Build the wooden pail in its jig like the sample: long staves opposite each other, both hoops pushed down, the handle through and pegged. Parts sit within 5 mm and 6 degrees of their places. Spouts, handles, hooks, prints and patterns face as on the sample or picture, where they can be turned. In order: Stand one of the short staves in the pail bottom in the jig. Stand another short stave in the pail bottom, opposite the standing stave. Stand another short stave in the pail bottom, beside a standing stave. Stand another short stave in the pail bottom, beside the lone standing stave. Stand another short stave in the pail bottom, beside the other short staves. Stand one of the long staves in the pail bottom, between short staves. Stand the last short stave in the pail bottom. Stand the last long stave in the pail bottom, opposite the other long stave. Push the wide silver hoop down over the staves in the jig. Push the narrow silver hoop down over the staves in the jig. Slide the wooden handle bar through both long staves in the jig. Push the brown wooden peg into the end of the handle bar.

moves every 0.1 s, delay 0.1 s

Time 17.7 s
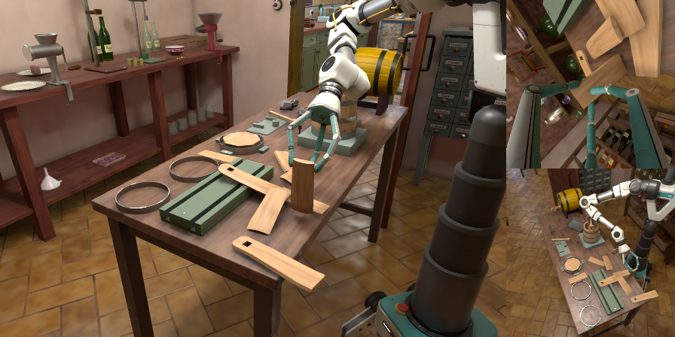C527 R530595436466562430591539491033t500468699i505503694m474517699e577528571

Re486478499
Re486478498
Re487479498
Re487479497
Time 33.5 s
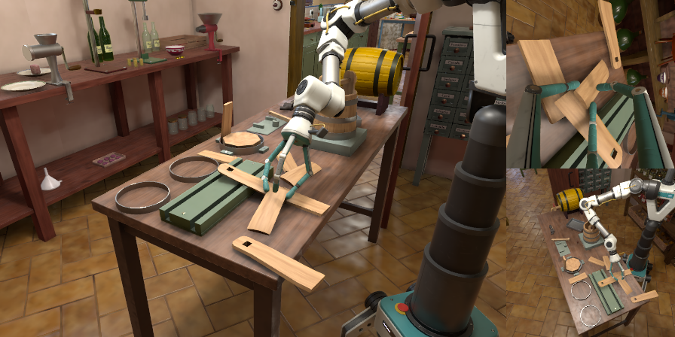C527 R515617448466573441410457500041t500470699i515509697m475520699e571527567

R496476486517502491500t500508499e461475478
R495472483521502489500e453472469
R495471481523502487500e449472460
R494472480524501487500e447472450
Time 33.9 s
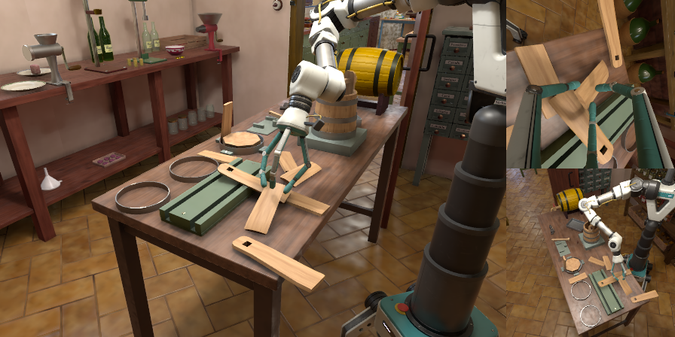C527 R513612445471584453406465496040t500470699i515509697m475519700e562522562

R494473478525501487500
R493475476525501487500
R491476475525502487500
R490479474525502487500
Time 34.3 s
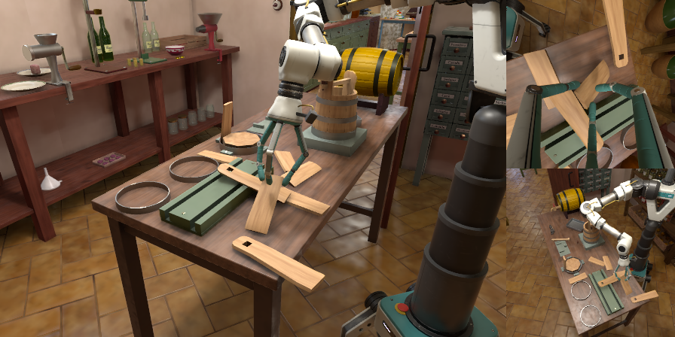C527 R511605439484597480402482490040t500470699i515509697m475519700e542512540

R490481473525502487500
R490483471525501487500
R489485470524501487500
R489488469524501487500
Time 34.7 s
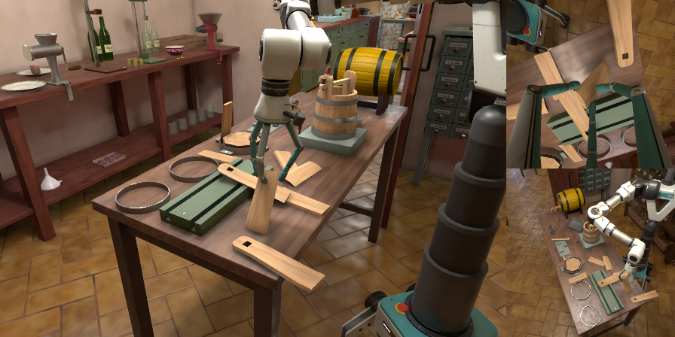C527 R508600433498600506401498489040t500470699i515509697m475519700e532506515

R489491470524501487500
R489493471523501488500
R491495473521501489500
R492495476518501491500
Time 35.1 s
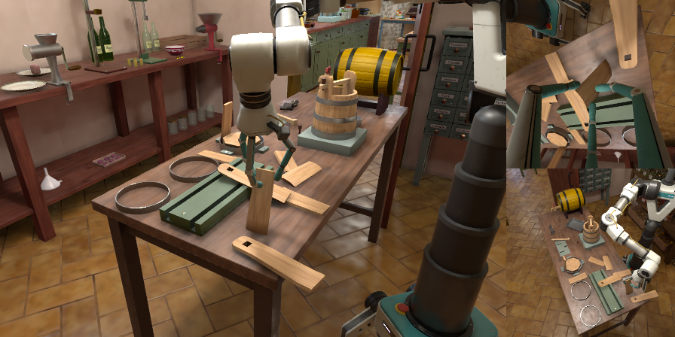C527 R505598427510596528401513491040t500470699i515509697m475519700e529505494

R494494480515500492500
R495492485511500494500
R497491489509500496500
R498491493506500498500
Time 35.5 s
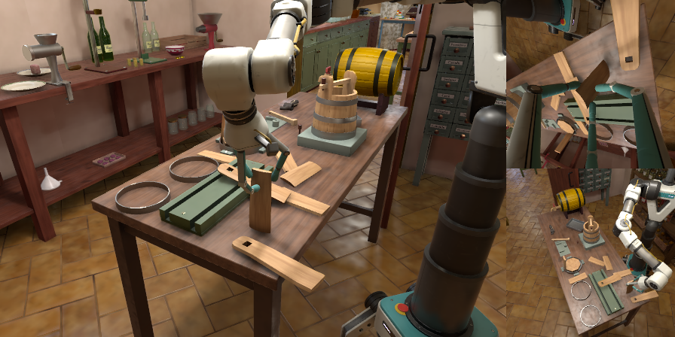C527 R503596421519588543403523494040t500470699i515509697m475520700e533507468

R500493495504500499500
R500495497
hold
hold
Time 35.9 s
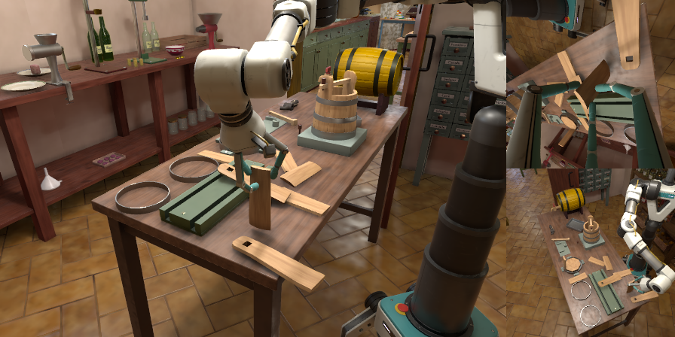C527 R503594420520587546403525495040t500470699i515509697m475520700e534507464

hold
hold
hold
hold
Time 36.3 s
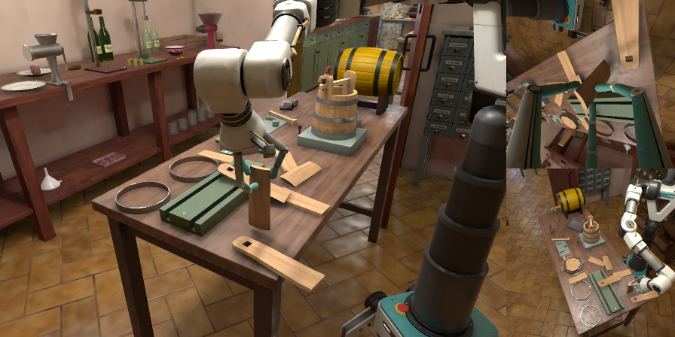C527 R503594420520587546403525495040t500470699i515509697m475519700e534507464

R502498499
hold
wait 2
Re501507499
Re502513500
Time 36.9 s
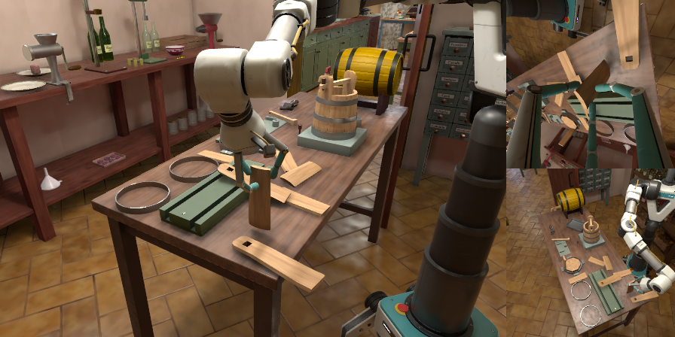C527 R503594420520587546403525495040t500470699i515509697m475519700e534507464

R502499501
R504497504500498500500
R506495509501496500500
R510492517501492500500e492489523
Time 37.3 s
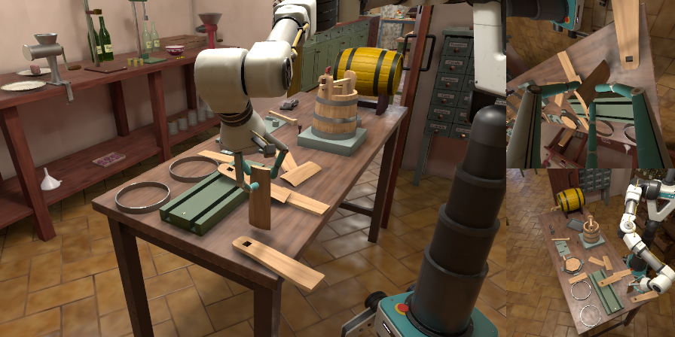C527 R503594420519587546403525495040t500470699i515509697m475520700e535510465

R514488526501489500500e489484534
R519484537501484501500e487480550
R524480547502481500500e488480558
R528477555502477501500e490479564
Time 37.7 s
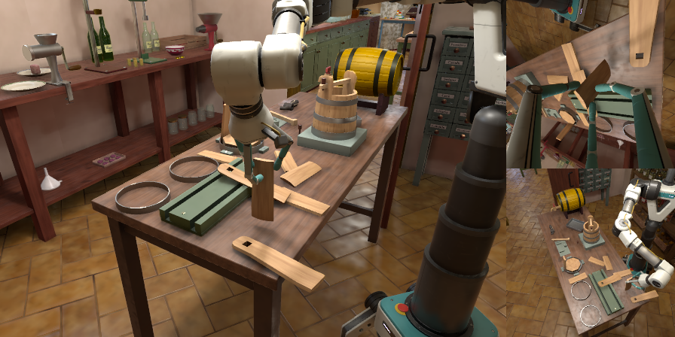C527 R506591427514586549404524485040t500470699i515509697m475520700e531506474

R530475560502475500500e494479567
R530475562502474501500e498478568
R529477564503474500500
R526480565503474500500
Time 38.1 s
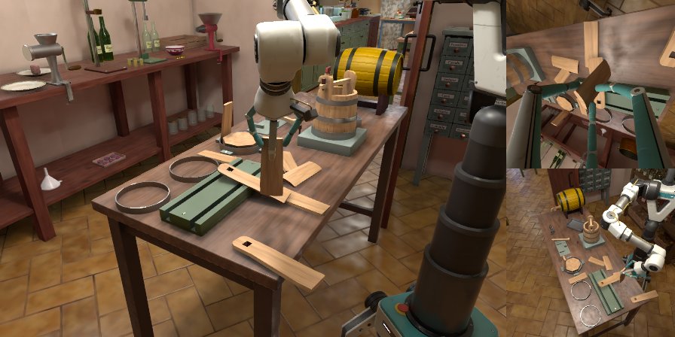C527 R512584445500586552411523461040t500470699i515509697m475520700e529499495

R522484566503474500500
R518489567503474500500m511487496
R513494569503474501500
R509498571503473501500e528494577
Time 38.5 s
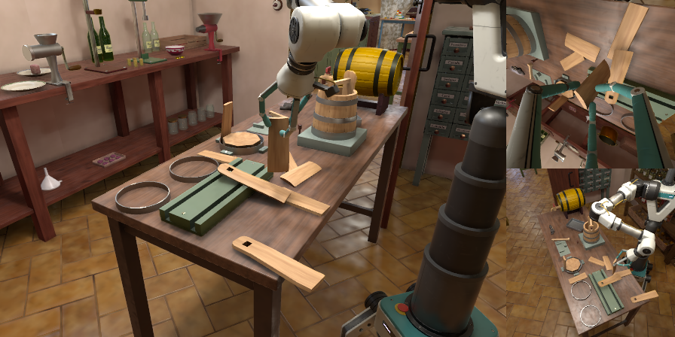C527 R518579466485584551425524439040t500470699i515509697m475519700e531494517

R505502572503473501500
R503504573503474501500
R502505567503476500500
R502503550502482500500
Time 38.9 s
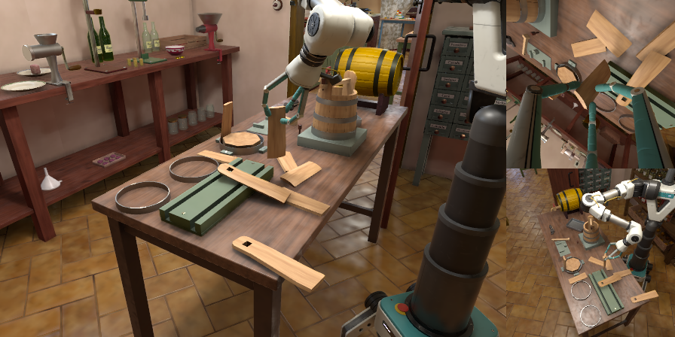C527 R518580488469583547445524420040t500470699i515509697m475519700e541493541

R502501531501488500500
R502499516501493501500
R501500506500495501500e515509517
R501502499500495500500e516528518
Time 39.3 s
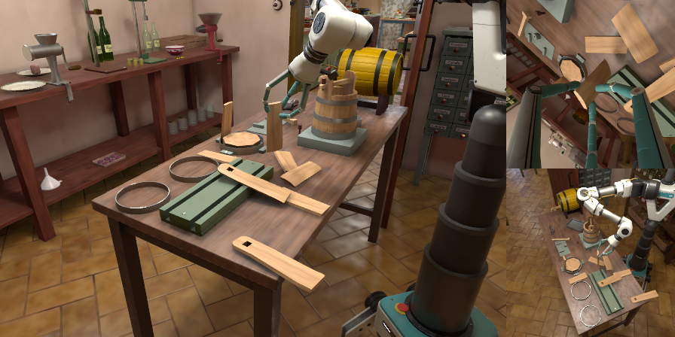C527 R518581501462582542458525413040t500470699i515509697m475519700e551494556

R502502500499495500500e523547520
R502501508500496500500e531557523
R501498515501498501500e535556523
R500498514501497501500e535552519
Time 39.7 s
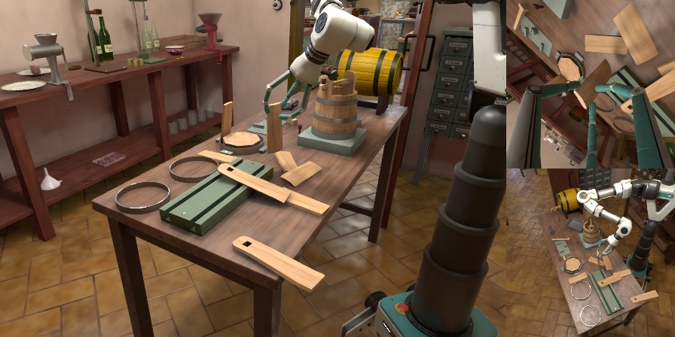C527 R518582501460583539463525410040t500470699i515509697m475519700e556505561

R500498511501497501500e533549514
R501499512501497501500e534546512
R501499513502498501500e532541510
R501499512501497501500e532536509
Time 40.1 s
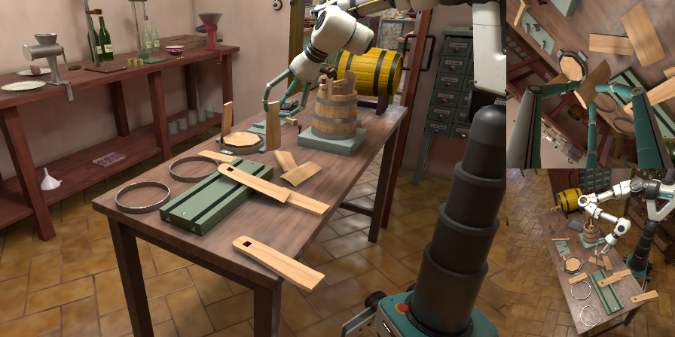C527 R517581505458582538466525409040t500470699i515509697m475519700e566521565

R501499510501497501500e529531507
R501499511501497501500e530529506
R501499513501496501500e536533506
R501500518501494501500e546539505
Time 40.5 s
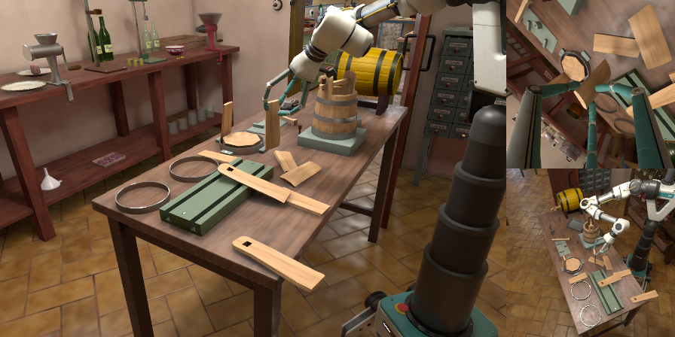C527 R517581508457582538469526409040t500470699i515509697m475519700e575532567

R502501522501493501500e554542504
R502501525501492501500e558540503
R502501527502492501500e558535502
R501501528502491501500e557529502
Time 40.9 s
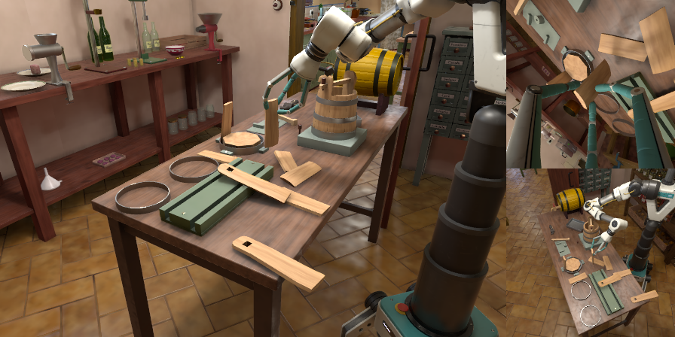C527 R517582515454582534476526406040t500470699i515509697m475519700e593548567

R500502535502489501500e564520506
R499504545502485502500e574509512
R497505549503484502500e574496518
R495505547503485502500e563488518
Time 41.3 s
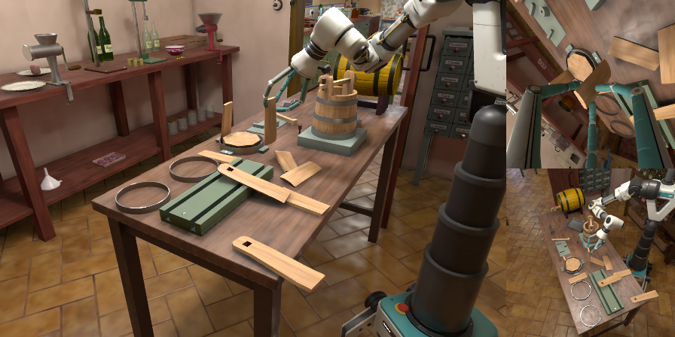C527 R516583523450582529486526404040t500470699i515509697m475519700e607553568

R492505537503489502500
R489506524502493501500
R490505514501496501500
R492504507
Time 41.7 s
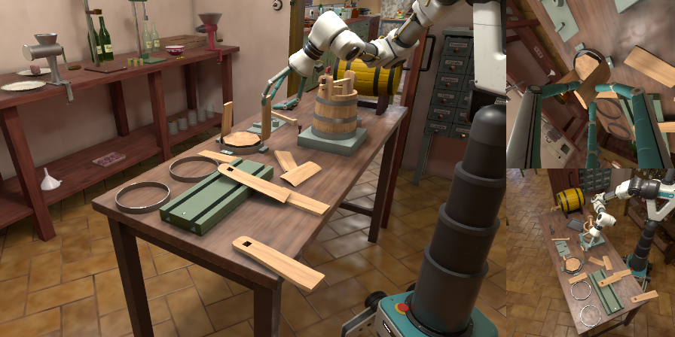C527 R513586536445580524500528404040t500470699i515509697m475519700e622549573

R495502503
hold
hold
R500499499500499500500
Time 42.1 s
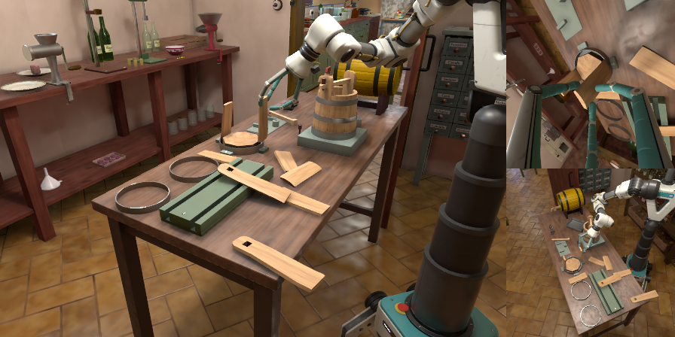C527 R511587538444580523501528404040t500470699i515509697m475519700e623549573

hold
hold
hold
Re501492506
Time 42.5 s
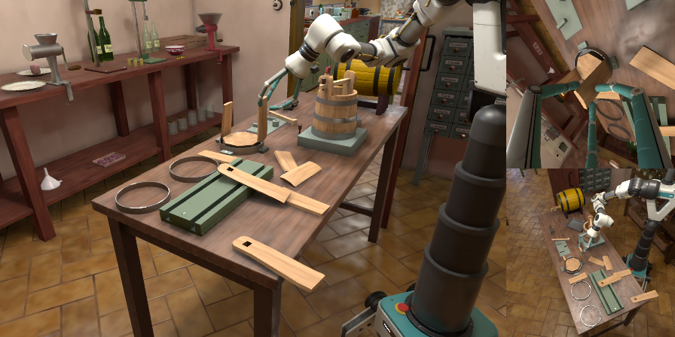C527 R511587538444580523502528404040t500470699i515509697m475519700e623549574

R501498499e498480513
Re495468520
Re493461522
Re493466518
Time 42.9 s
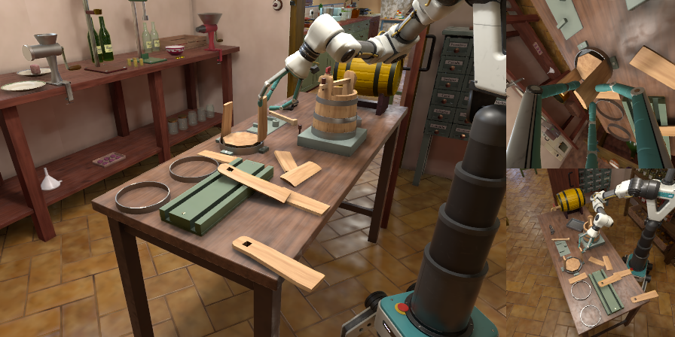C527 R511587538444580523502528404040t500470699i515509697m475519700e622544576

hold
hold
hold
hold
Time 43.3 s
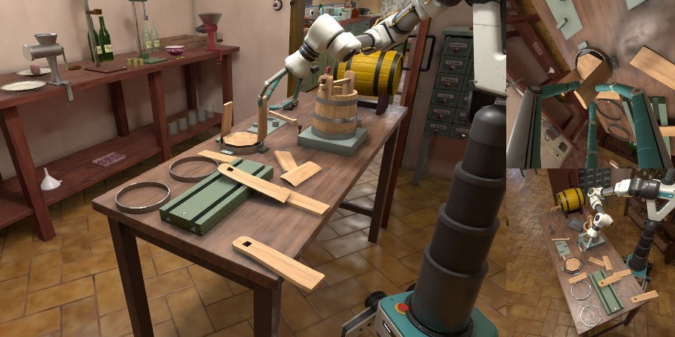C527 R511587538444580523502528404040t500470699i515509697m475519700e619536581

R501501499
R500504499500499501500
R499508500499498501500
R497510500
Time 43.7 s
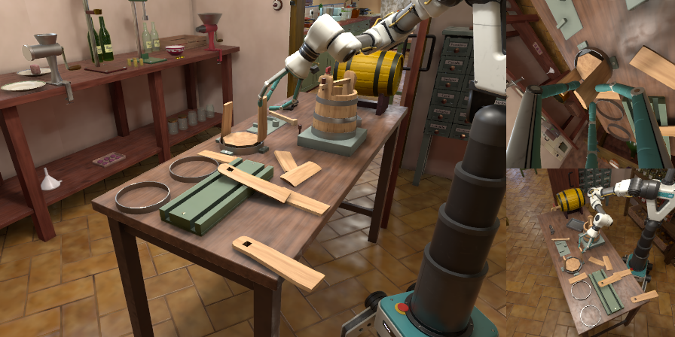C527 R511588538444580522502528404040t500470699i515509697m475519700e620536581

R496508502
R494506502500499501500
R493503503
R493501504
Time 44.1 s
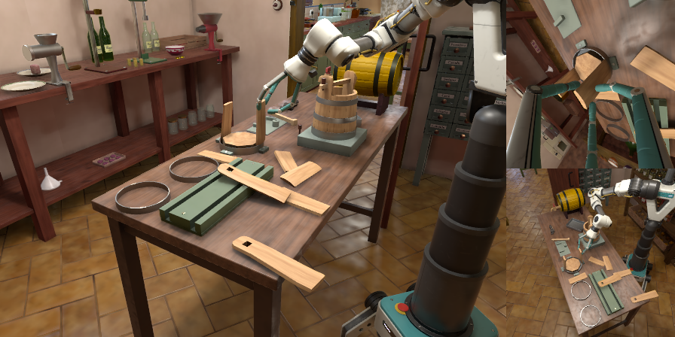C527 R509590539443580521503527404040t500470699i515509697m475519700e621537581

R493499503
R495498502500500501500
R497498501
hold
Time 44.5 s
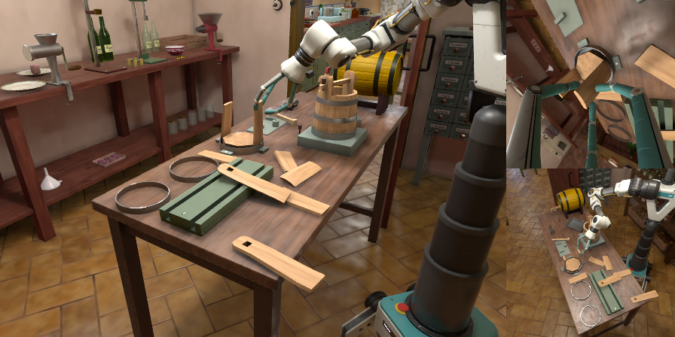C527 R507591540443579521503527404040t500470699i515509697m475519700e620537581

R500499500
hold
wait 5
R500498498
hold
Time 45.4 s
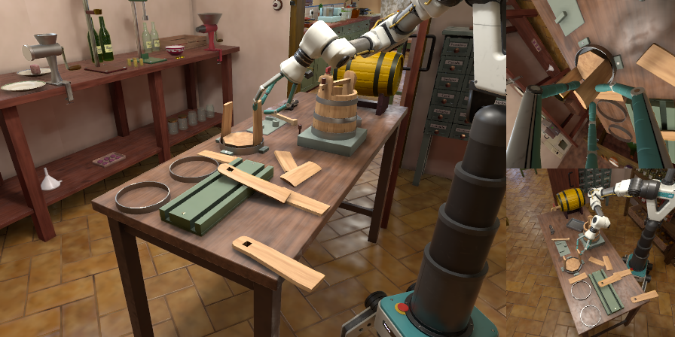C527 R506591540442579521503527404040t500470699i515509697m475519700e620537581

hold
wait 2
R501500499
R501501499
R501503499
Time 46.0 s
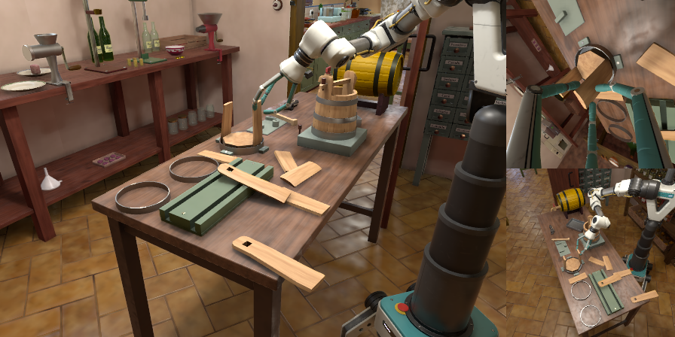C527 R506591540442579521503527404040t500470699i515509697m475519700e620537581

R501505499
R502508499
R502511499
R502511499
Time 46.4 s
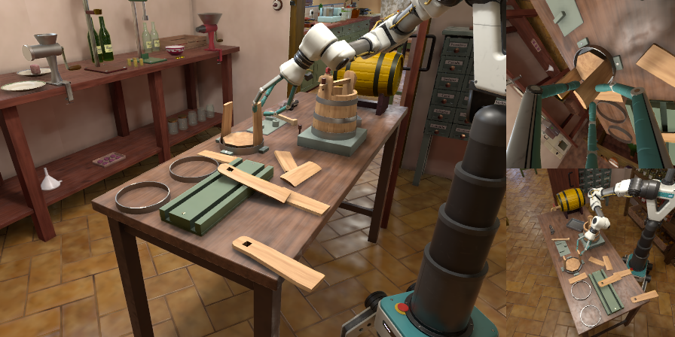C527 R506593540442579521503527404040t500470699i515509697m475519700e620538580

R501510499t500506499m508490497
Rt500502500m503497499
Rt500499500m499500500
R501500499t500499500i501501500m499501500
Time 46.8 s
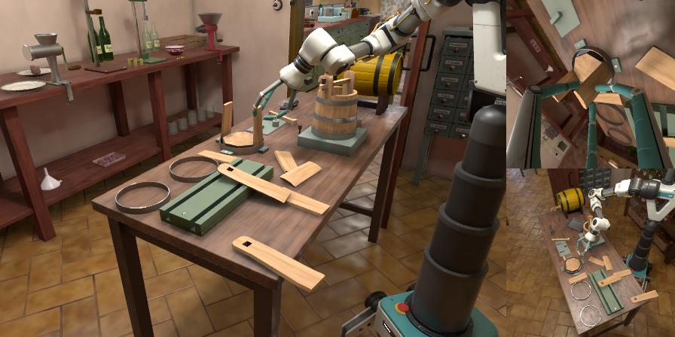C527 R506596540442579521503528404041t500469699i515509697m475520700e621538580

Rt500498500i502501500m498501500
Rt500497500i503502500m497501500
Rt500494500i508504501m495502500
Rt500492500i516509502m492502500
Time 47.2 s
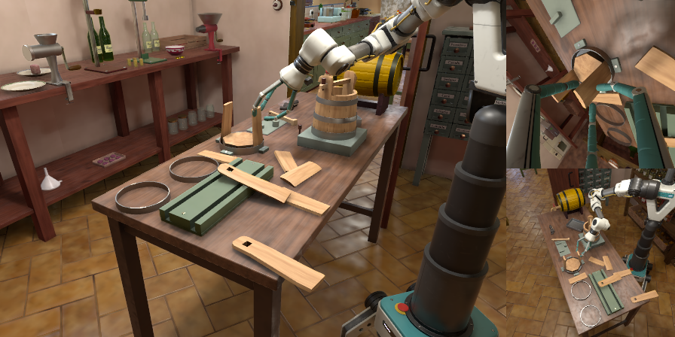C527 R506596540442579521503527404047t500466699i517511697m472521700e621539580

R501499499t500495500i515508502m494500500
hold
R501498499i504502501m499499500
R501493499m499499500
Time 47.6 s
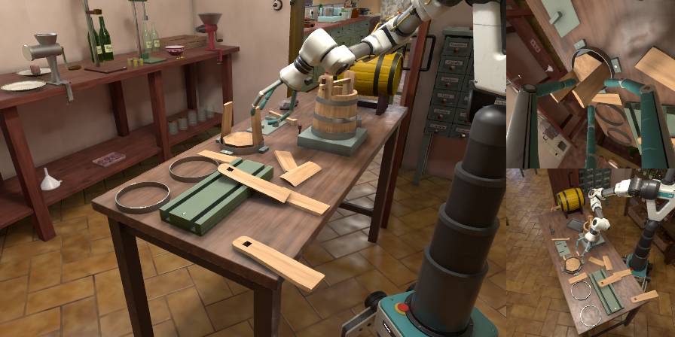C527 R506596540442579521503527404067t500460699i534520699m466521699e621539580

R502487498
R502477495500499500500
R501470491500497500500t500499500i501501500m499500500
R497470481500493500500
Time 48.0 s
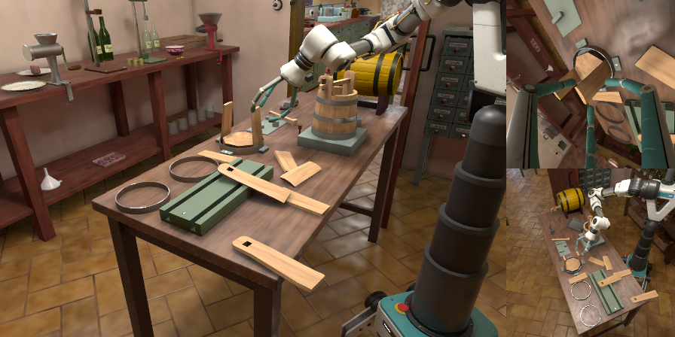C527 R507592540442579520503527404068t500460699i535520699m465520699e621538580

R493474469500488500500
R488481456500483500500
R484486447500479500500
R482489442500476500500
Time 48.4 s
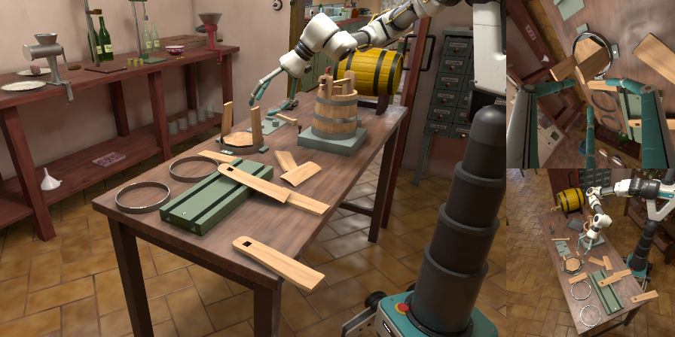C527 R504585528440579511518527406069t500459699i535521699m464520699e612531582

R481491440500475500500
R481491440500475500500
R480492440500475500500e463492493
R480492440500475500500e467510486
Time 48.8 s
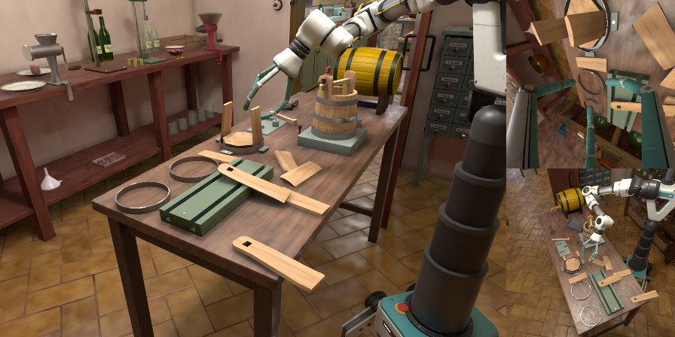C527 R498582509439579496542528414069t500459699i535521699m464520699e599524582

R480492440499476500500e471523481
R483492448499479500500e475521482
R487493459499483500500e481516486
R493495474500489500500e489508492
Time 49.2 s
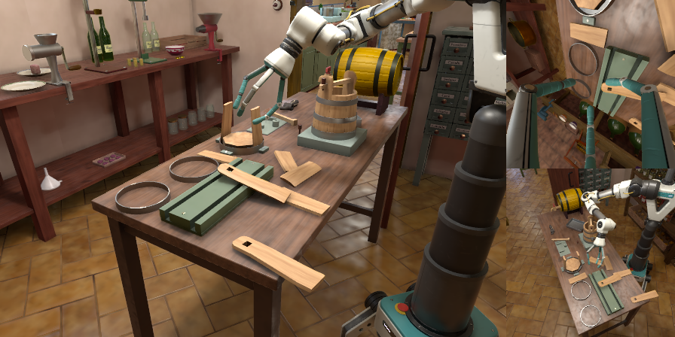C527 R492581493441579483559528424069t500459699i535521699m464520699e592530577

hold
hold
hold
hold
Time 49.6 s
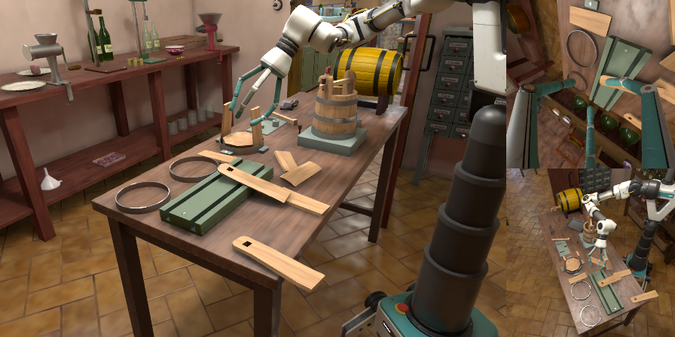C527 R491580489443579479564528429069t500459699i535521699m464520699e589533574

hold
Re500489506
Re496476509
Re493465512
Re492460512
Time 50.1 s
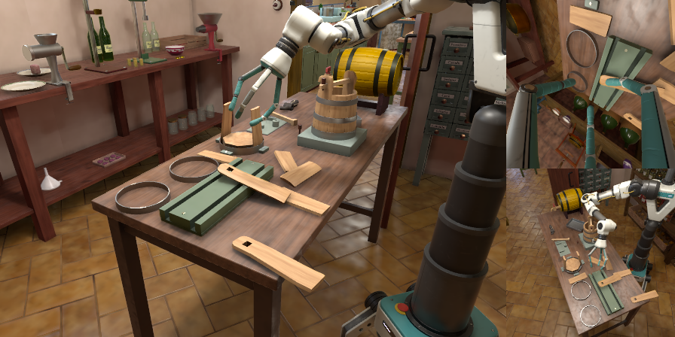C527 R491580489443579479564528429069t500459699i535521699m464520699e588531575

Re493462511
Re493463509
Re494467507
Re495470506
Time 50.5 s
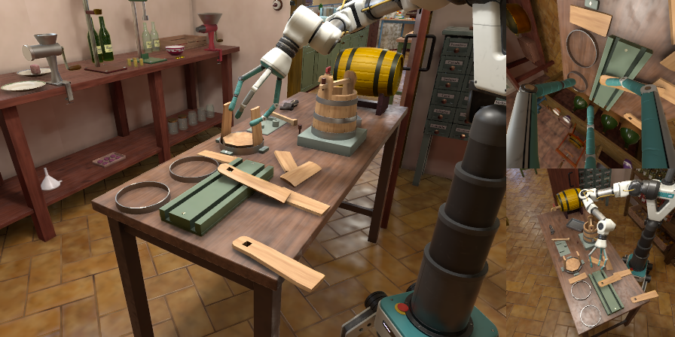C527 R491580488443579479564528429069t500459699i535521699m464520699e585521578

Re496473505
Re497477504
Re497479503
hold
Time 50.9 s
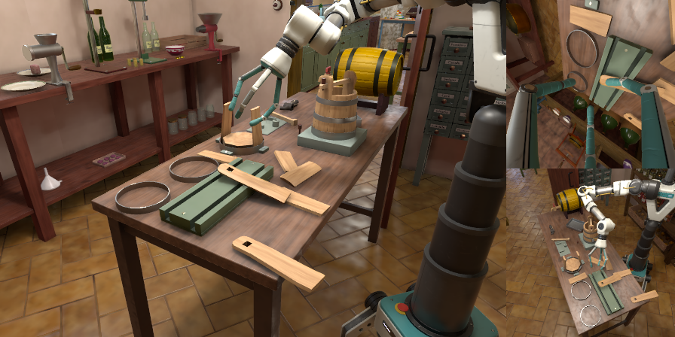C527 R491580489443579479564528429069t500459699i535521699m464520699e583512579

Re498484502
R501499499e498484502
Re498484502
Re498483502
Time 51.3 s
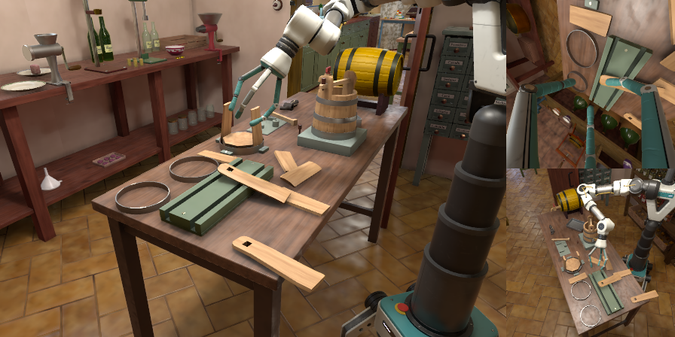C527 R491580488443579479564528429069t500459699i535521699m464520699e582509579

hold
Re499488501
Re500488502
hold
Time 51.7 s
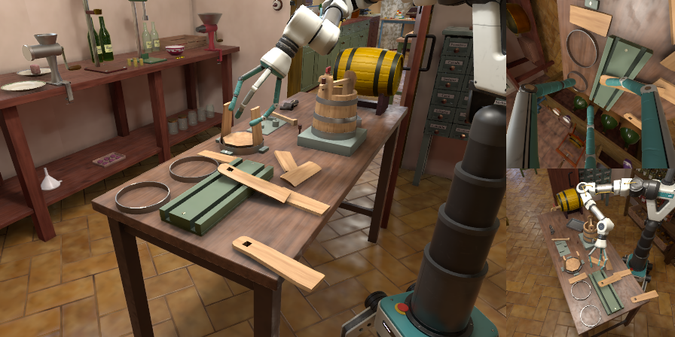C527 R491580489443579479564528429069t500459699i535521699m464520699e580505579

Re499488501
Re499488501
Re498485501
hold
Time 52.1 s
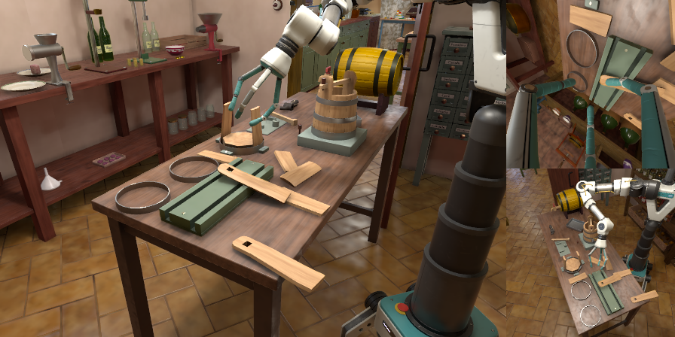C527 R491580489443579479564528429069t500459699i535521699m464520699e579502579

Re499488501
hold
hold
hold
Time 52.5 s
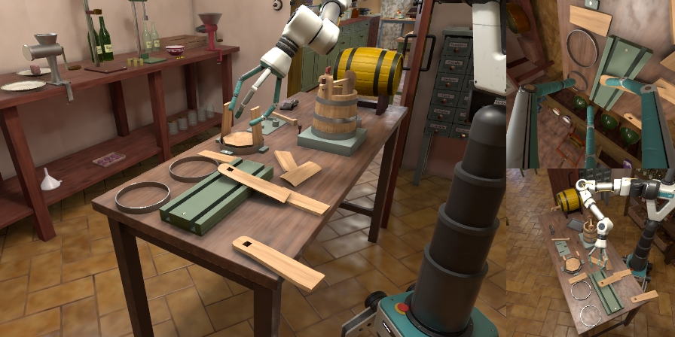C527 R491580489443579479564528429069t500459699i535521699m464520699e578498578

hold
hold
hold
B497496505
B490488514
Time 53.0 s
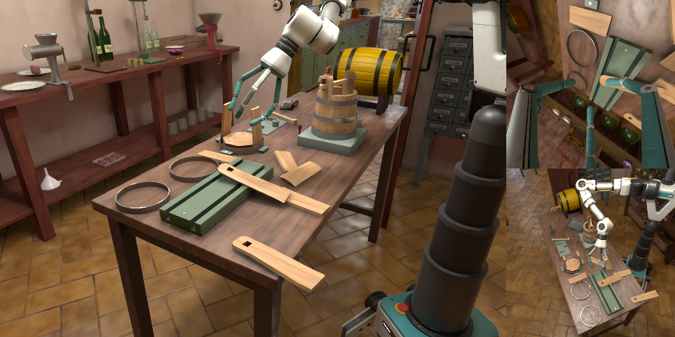C527 R491580489443579479564528429069t500459699i535521699m464520699e578498578

B482478525
B474469536
B468460545
B463454553
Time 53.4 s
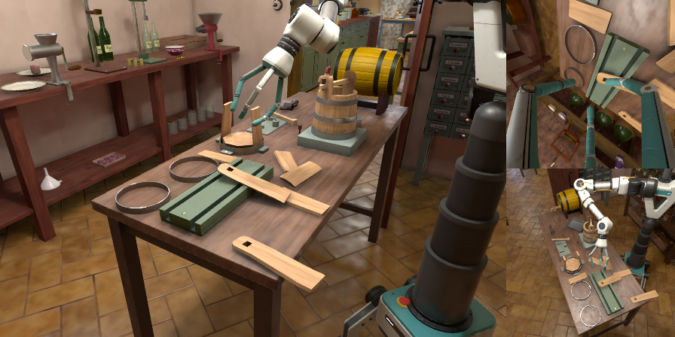C527 R493580487445579475570528434069t500459699i535521699m464520699e575498583

B460449558
B458447562
B457446563
B458447562
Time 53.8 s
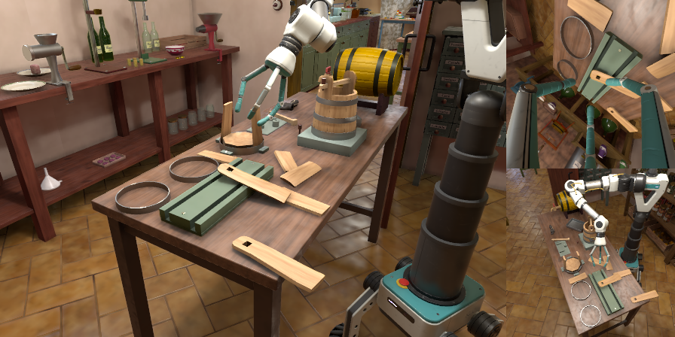C527 R498580487450579466580527446069t500459699i535521699m464520699e563498595

B460449559
B463454554
B468460546
B474468537
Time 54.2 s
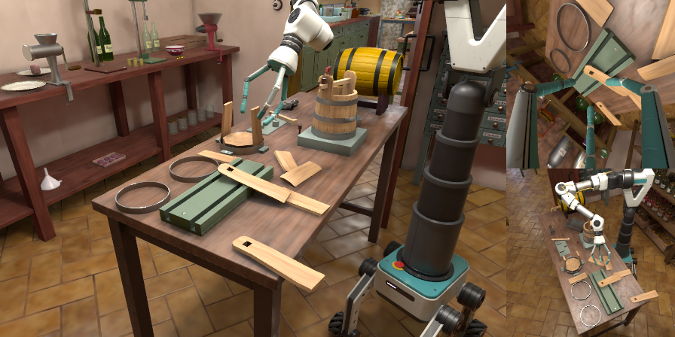C527 R502580487456579458588527460069t500459699i535521699m464520699e548498603

B481477527
B488487516
hold
hold
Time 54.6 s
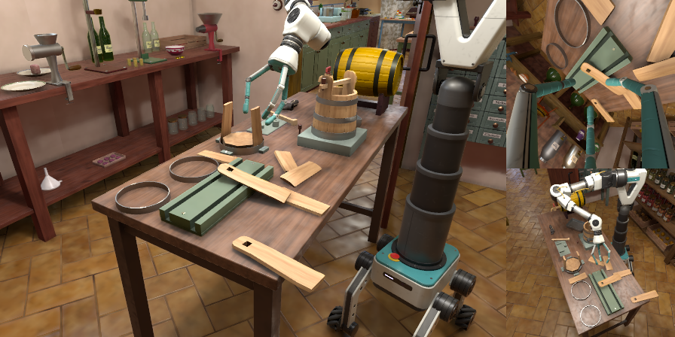C527 R504580488459579455590527466069t500459699i535521699m464520699e540498606

hold
hold
hold
hold
